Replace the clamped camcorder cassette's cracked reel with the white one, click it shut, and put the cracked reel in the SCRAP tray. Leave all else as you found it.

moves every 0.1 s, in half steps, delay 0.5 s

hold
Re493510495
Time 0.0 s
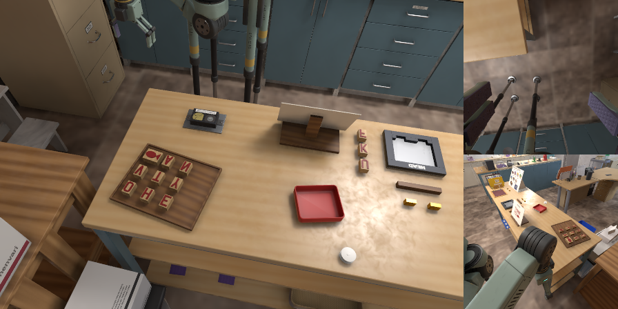C553 R416672504501600500405501533120e409642589

Re482526489
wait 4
B500501500
B500504499
B500508499
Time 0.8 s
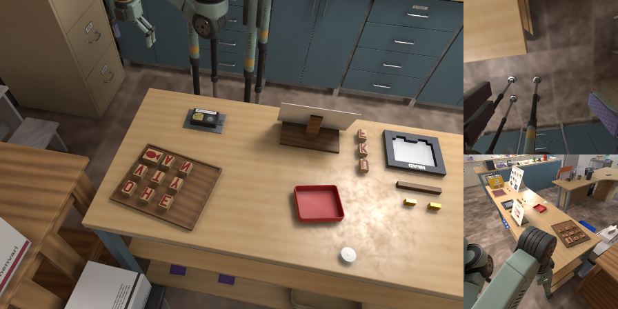C553 R416672504501600500405501533120e407646587

B500511498
B500514498
B501517497
B501521497
B501524496
B500527495
B500529495
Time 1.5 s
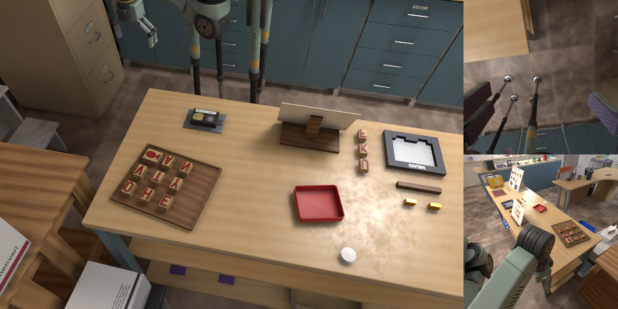C553 R419672503501600500406501533120e409646587

B500532495
B501533494
B501536494
B501539493
B501541493
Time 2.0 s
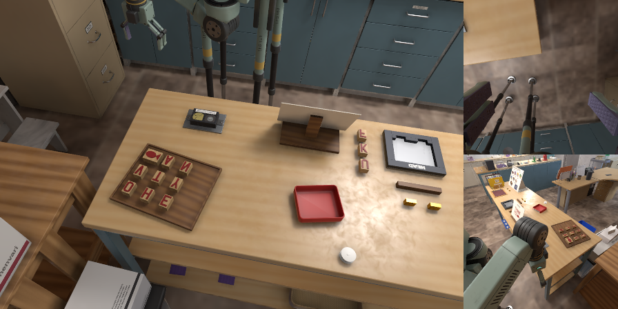C553 R427672501501600500406501534120e419646584

B501543493
B501543493
B501545493
B501546492
B501548492
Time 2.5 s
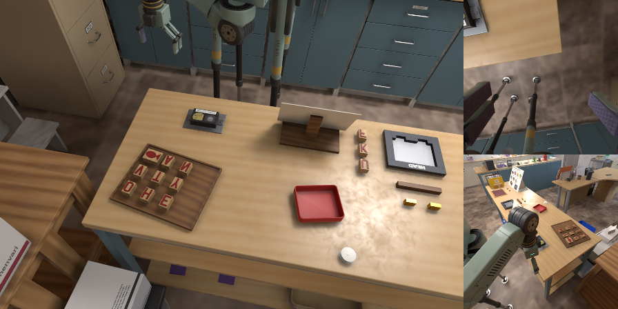C553 R442672496501600500407501536120e435646579

B502548492
B502548492
B501548492
B501549492
B501548492
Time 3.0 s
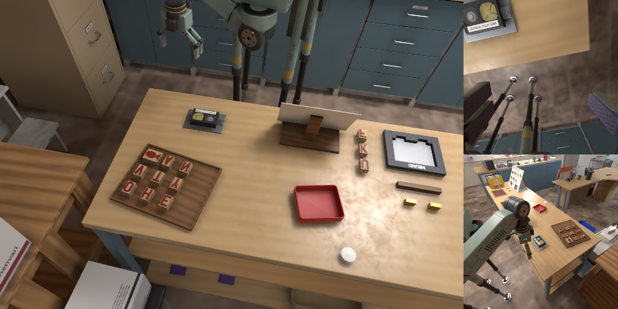C553 R460672490501600500408501538120e456646573

B501548492
B501546492
B501545492
B501544492
B501543493
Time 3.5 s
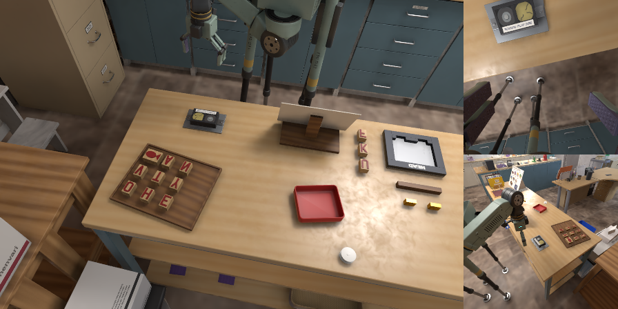C553 R480672482501600500409501541120e478646565

B501540494
B501539494
B501538493
B501535494
B501532495
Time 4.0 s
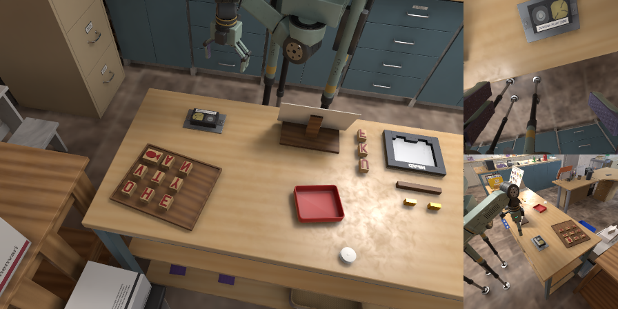C553 R499672474501600500410501544120e499646558

B501530495
B501528495
B500525496
B500521497
B500518497
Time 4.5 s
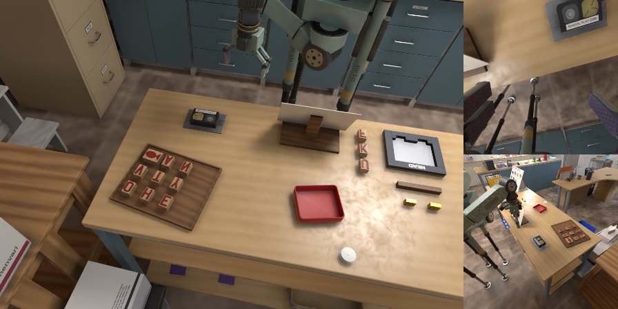C553 R514672467500600500411501546120e517646551

B500514497
B500511498
B500508499
B501505499
hold
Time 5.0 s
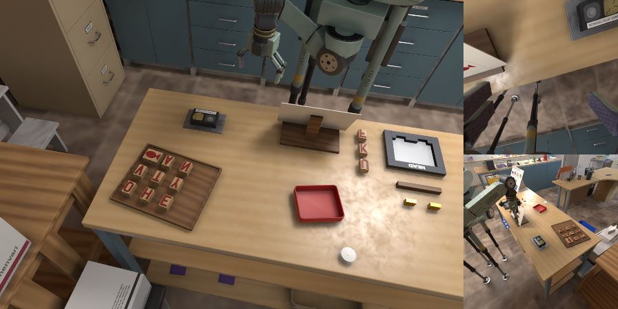C553 R524672462500600500412501547120e529646546

hold
hold
hold
hold
hold
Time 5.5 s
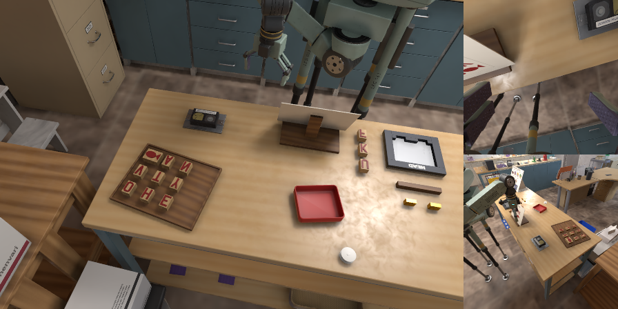C553 R529672460500600500412501548120e533646544

R487504496500508500462
R472510493500518500500
R455518490500528500500
R444522486500534500500
R440522485500538500500
R440522485500540502500e495490487
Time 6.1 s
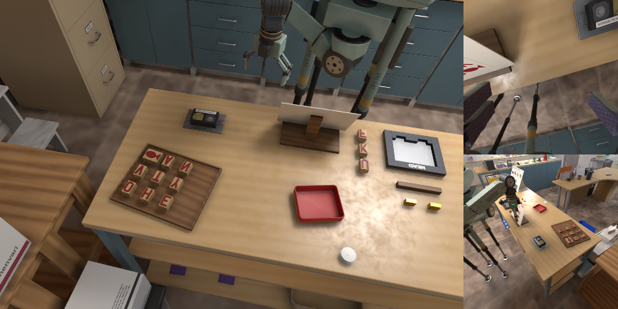C553 R529672460501600500412501548120e533646543

R438524485500540502500e497486486
R436524486498540502500
R432526482498538502500
R425530482498540502500
R423534480500540502500
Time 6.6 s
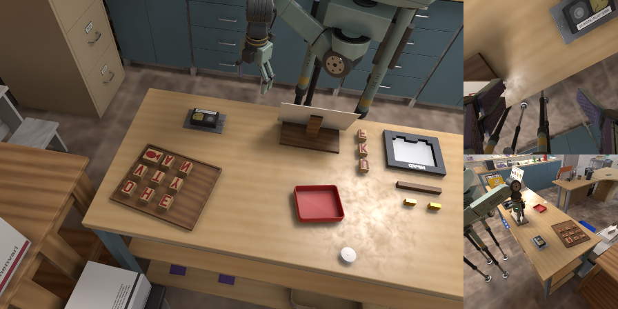C553 R518677457501600500426501568092e532645541

R425534482500540502500
R434534484500538502500
R442534486498540502500
R453534488498540502500
R461534489498540502500
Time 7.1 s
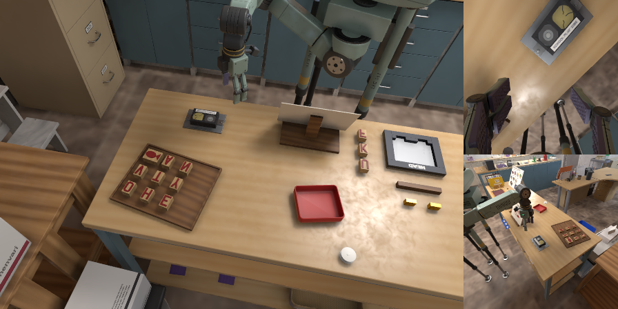C553 R501683453501600500454500589082e529644536

R470532491500538502500
R478532494500538500500
R487526498500532500500
R496520499498524500500
R500510500
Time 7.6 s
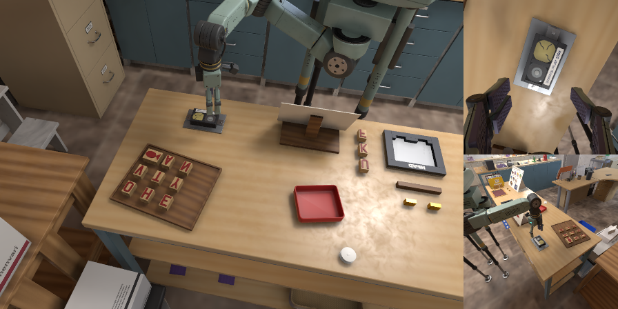C553 R485692449501600500488500599082e524646529

R500504500
R500500500500500502500
hold
hold
R497512505500500500489
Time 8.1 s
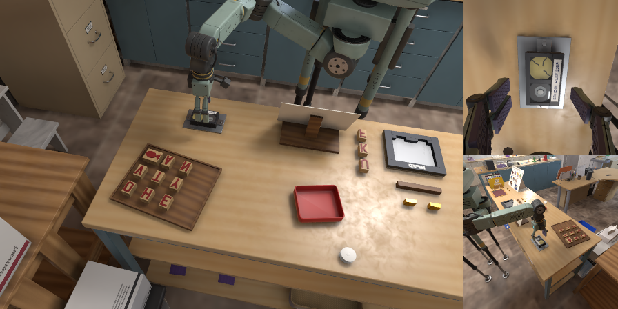C553 R480700448501600500518500598082e523648527

R493524507
R493532507500498498500
R497532505
R498526502500500500500
R500520500
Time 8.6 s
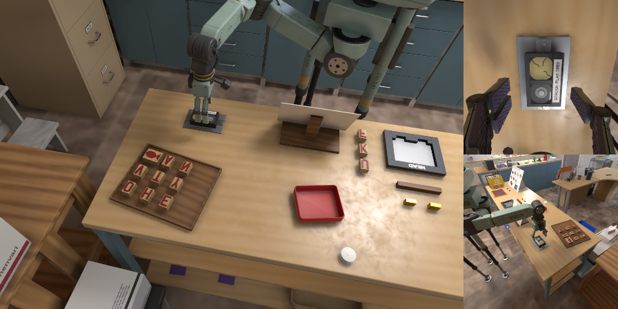C553 R480700448500600500520500598082e523647527

R500512500
hold
R500500500
hold
R500500500500500500460
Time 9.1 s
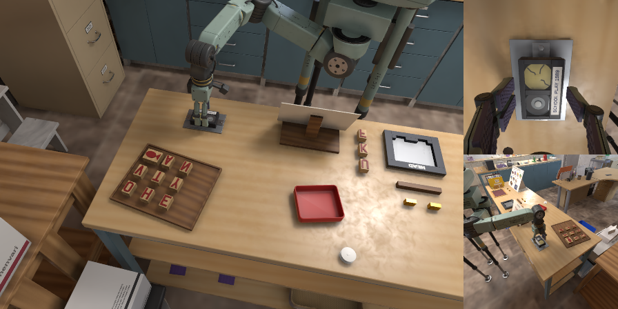C553 R479707449500600500519500598071e522651528

R500500500500500500460
R500500500500500500460
R500500500500500500460
R500500498500500500460
R500500498500500500490
R500500498500500500490
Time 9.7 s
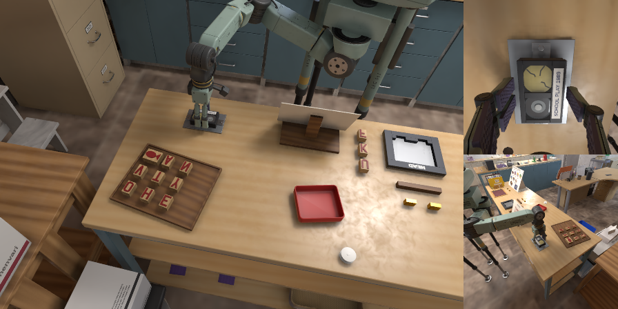C553 R479708449500600500519500598071e522652529

R500500498500500500490
hold
hold
hold
hold
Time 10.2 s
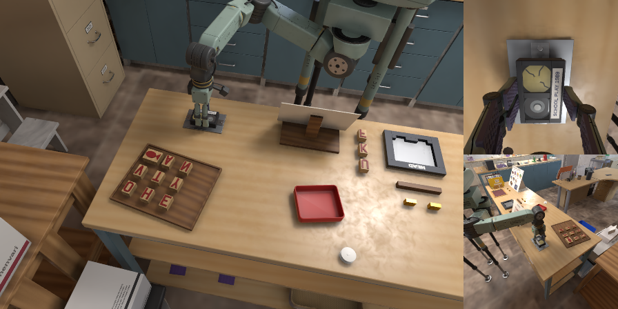C553 R479708449500600500519500598059e522652529

R500488498
R496474499
R484462503
R465460509
R432474517
R405490524
R391506529
R393518528
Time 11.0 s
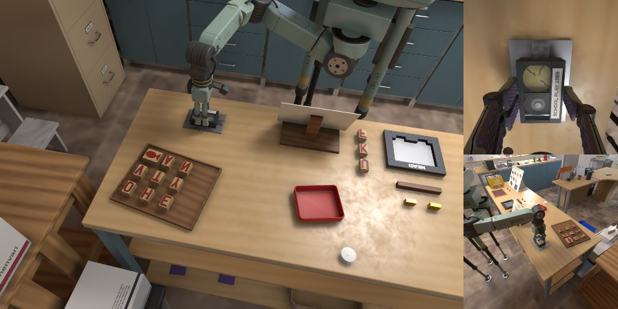C553 R478706449500600500519500598059e522651528

R413540523
R438558516
R465556509
R487538505
R500518500
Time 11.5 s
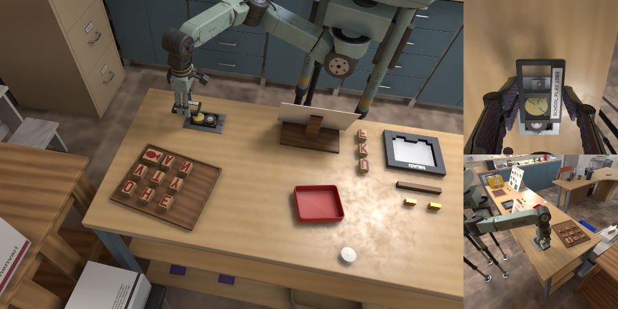C553 R460701454502600500519500598059e519651521

hold
hold
hold
R500500500500500500512
hold
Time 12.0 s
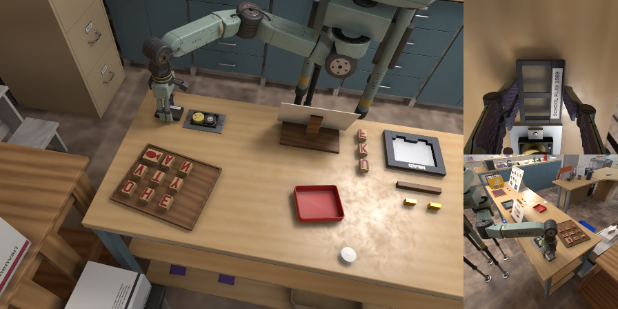C553 R447712458501600500519500598059e515659515

hold
hold
hold
hold
hold
hold
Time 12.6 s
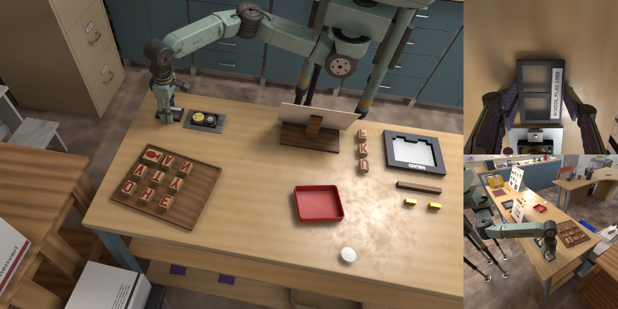C553 R447713458500600500519500598060e515659516

R500482500
R506462499
R535446489
R567448479500500500481
R592464470e523462538
R602486467
R592514470
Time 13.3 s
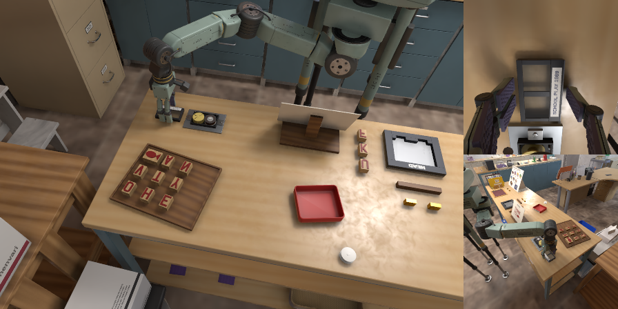C553 R447711458500600500519500598071e515659516

R573528476
R540532486
R515528495
R502518500
R500508500
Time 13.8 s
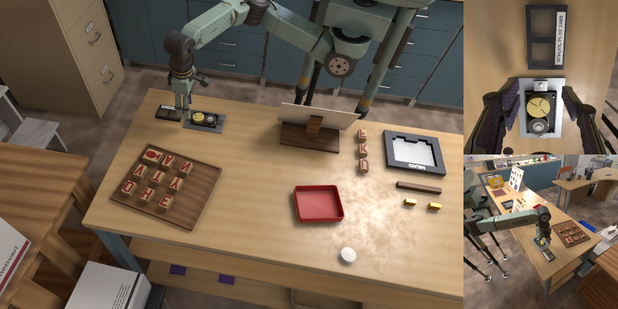C553 R466702451499600500519500598055e520650522

hold
hold
R500500500500500500460
R500500500500500500460
R500500500500500500460
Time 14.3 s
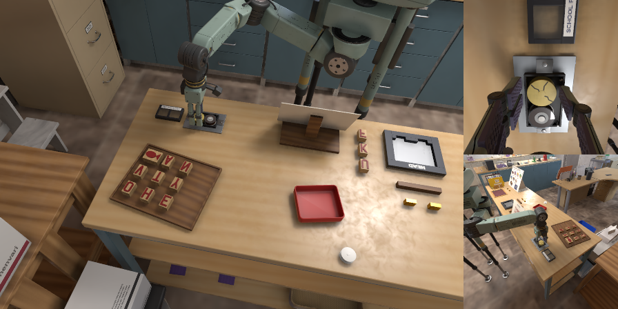C553 R473708449500600500519500598052e521652526

R500500500500500500460
R500500498500500500461
hold
hold
hold
hold
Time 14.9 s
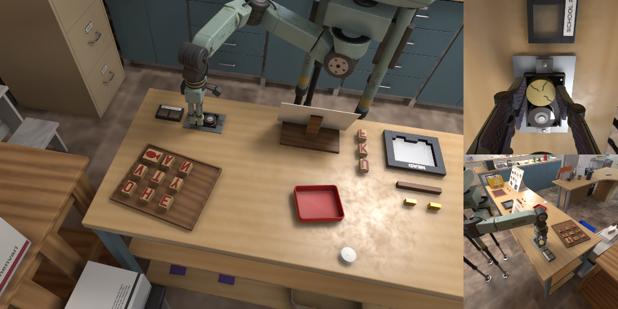C553 R473708449500600500519500598040e521652526

hold
R500488498
R500474498
R506460489
R516456475
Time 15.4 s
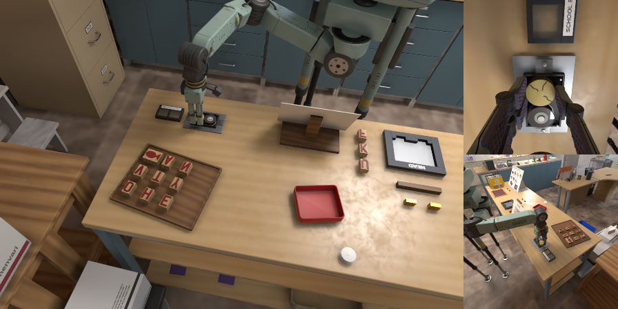C553 R473708449500600501519499598039e521652526

R532468445
R548484418
R557502404
R560514405
R547536424498500500500
R536554442
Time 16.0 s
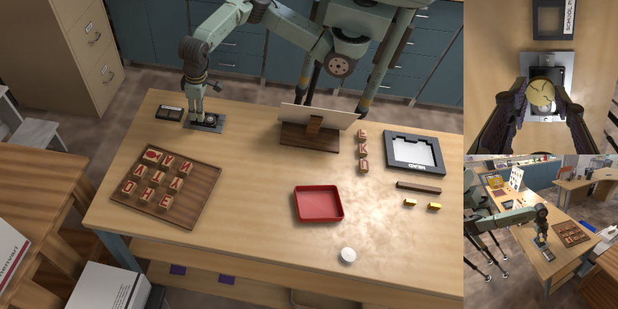C553 R475701447500600500519500598039e521649524

R519552470
R506538489
R500518500
hold
hold
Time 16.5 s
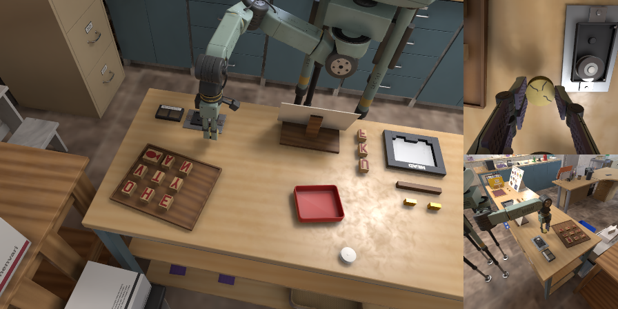C553 R486701427500600501519499598039e517647510

hold
R500500500500500500514
hold
hold
hold
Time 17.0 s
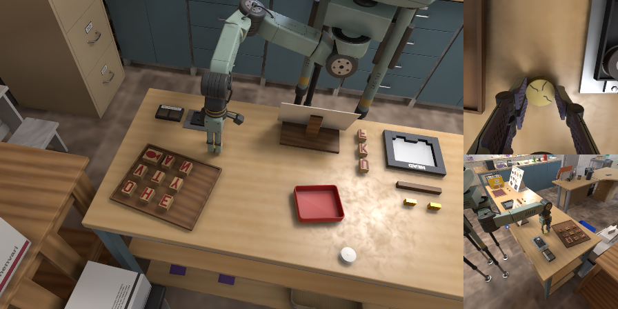C553 R490711421500600500519500598039e516651508

hold
hold
hold
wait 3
R500480500
R503458495500500500510
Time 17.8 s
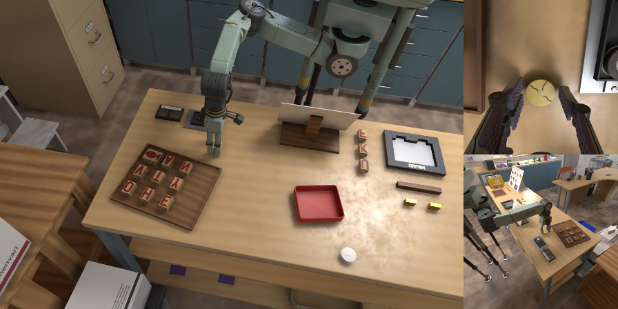C553 R490711421500600500519500598053e516651508

R519436480
R537430460e512458465
R558448440e503478451
R571472425e492506438
R578490418
R578496418
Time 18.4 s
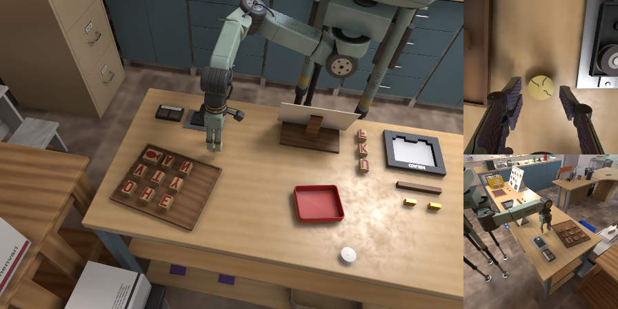C553 R490705421500600500519500598055e516649508

R580494418
R580496418
R578496418
R580496418
R580496418
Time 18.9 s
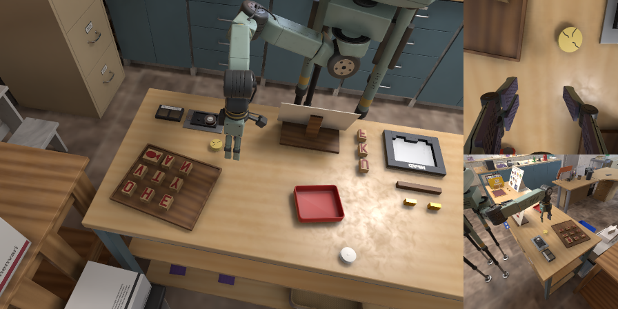C553 R506696404500600500519500598063e516646495

R580496418
R578496418
R578496418
R580496418
R580496418
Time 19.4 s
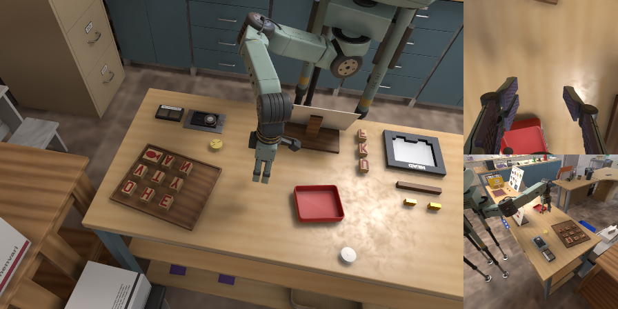C553 R527694382500600501519499598063e519644474

R580496418
R580496416
R578496418
R578496418
R578496418
